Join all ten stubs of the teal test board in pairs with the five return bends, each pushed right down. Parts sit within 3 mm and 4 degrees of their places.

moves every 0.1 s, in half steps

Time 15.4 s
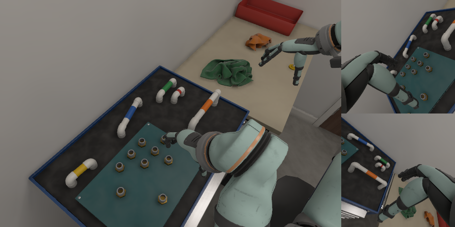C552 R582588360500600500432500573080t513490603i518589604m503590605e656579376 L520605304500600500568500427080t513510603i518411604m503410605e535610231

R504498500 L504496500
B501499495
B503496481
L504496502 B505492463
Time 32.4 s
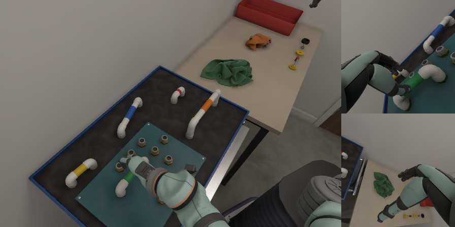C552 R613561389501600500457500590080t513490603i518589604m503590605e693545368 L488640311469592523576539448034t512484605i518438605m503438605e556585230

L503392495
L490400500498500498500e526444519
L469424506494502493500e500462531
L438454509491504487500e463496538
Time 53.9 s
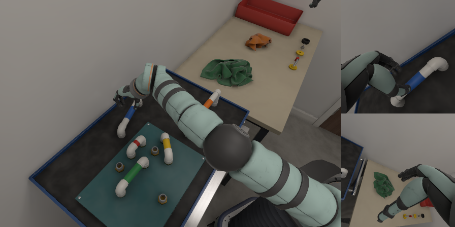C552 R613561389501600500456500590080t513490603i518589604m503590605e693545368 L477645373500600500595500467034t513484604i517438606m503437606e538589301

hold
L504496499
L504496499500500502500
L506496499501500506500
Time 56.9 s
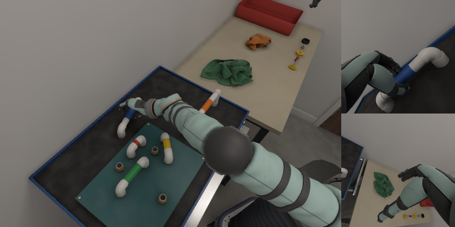C552 R613561389501600500456500590080t513490603i518589604m503590605e693545368 L478657372462591513587540471029t513482604i517441605m503440605e538588300

Lt500497500i500505500m500505500
Lt500501500i501500500m501500500
Lt500498499i500502499m501502499
L504490499t500495499
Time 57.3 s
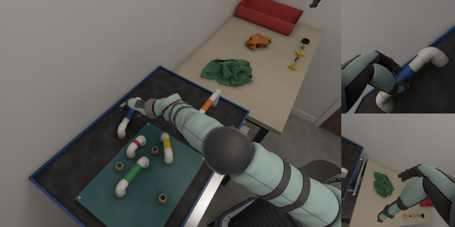C552 R613561389501600500456500590080t513490603i518589604m503590605e693545368 L478657372462591513587540471020t513478604i518445605m503445605e538588300

L504478499i500503499m500502499
L504456497
L507430493
L516410476500494502500m500502500
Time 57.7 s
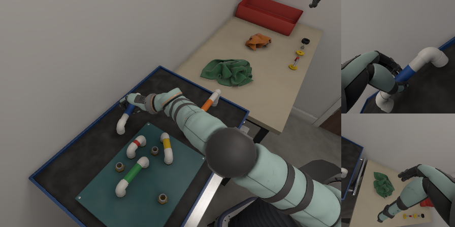C552 R613561389501600500456500590080t513490603i518589604m503590605e693545368 L478651372462591513587540471018t513477604i518446605m504446605e538584296

L525400452500488502500
L536410427500482500500
L548434406500476500500e490494412
L554460395498472500500e488512413
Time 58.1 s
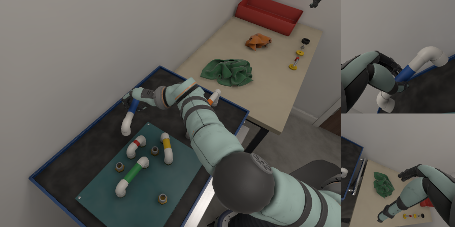C552 R613561389501600500456500590080t513490603i518589604m503590605e693545368 L485630357460591509589541483018t513477604i518446605m504446605e537579278

L555480389498470500500e487528417
L555496391498470498500
L556504393498470498500
L553514399498472500500
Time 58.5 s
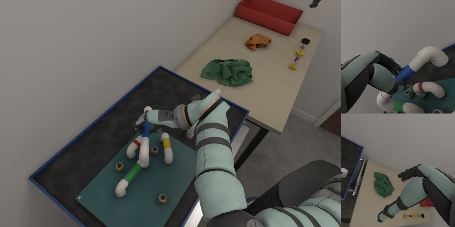C552 R613561389501600500456500590080t513490603i518589604m503590605e692545368 L497629334459591500591541502018t513477604i518446605m504446605e534589259

L547524409498474500500
L538538425498478500500e497542464
L528552445498484500500e502520479
L518552468498490500500
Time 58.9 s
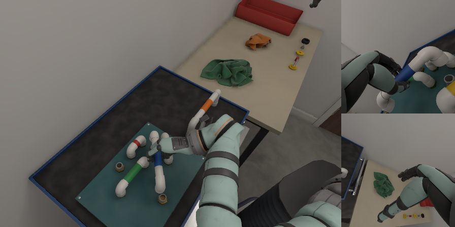C552 R613561389501600500457500590080t513490603i518589604m503590605e693545368 L504636319459591495590541514018t513477604i518446605m504446605e533600250

L509540486
L503522495
L504506497
L504498497
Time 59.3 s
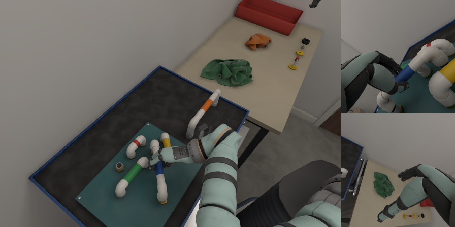C552 R613561390501600500456500590080t513490603i518589604m503590605e692545368 L506644316459591493590541517018t513477604i518446605m504446605e533600250

hold
hold
L504500499497500496500
L506502501497498495500
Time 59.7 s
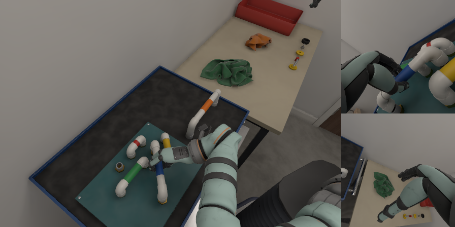C552 R613561389501600500456500590080t513490603i518589604m503590605e692545368 L506645316460591492590540516018t513477604i518446605m504446605e533599251

L504504501499498496500
L504506499500500498500
L504506497
L504508497
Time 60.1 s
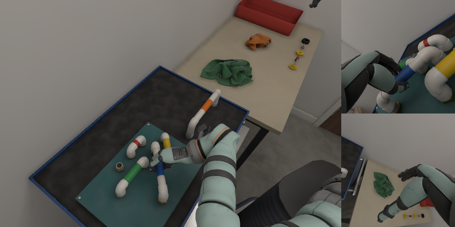C552 R613561389501600500456500590080t513490603i518589604m503590605e692545368 L506647316462592491591539516018t513477604i518446605m504446605e533598252

L502510498
L502512500
L504510499
L504508499
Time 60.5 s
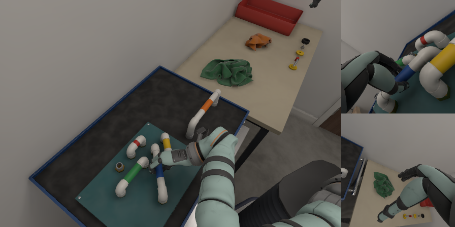C552 R613561389501600500456500590080t513490603i518589604m503590605e692545368 L506650316462592491591539516018t513477604i518446605m504446605e533597253

L504504499
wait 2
Li500502500
Lt500499500i500501500m500501500
Lt500501500i500499500m500499500
Lt500502500i500499500m500498500
Lt500502500i500498500m500498500
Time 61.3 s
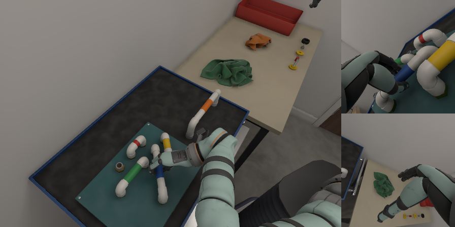C552 R613561389501600500456500590080t513490603i518589604m503590605e692545368 L506651316462592491591539516022t513478604i518444605m504443605e533597254

Lt500503500i500497500m500497500
Lt500506500i500494500m500494500
Li500495500
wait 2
L504494499i500499500
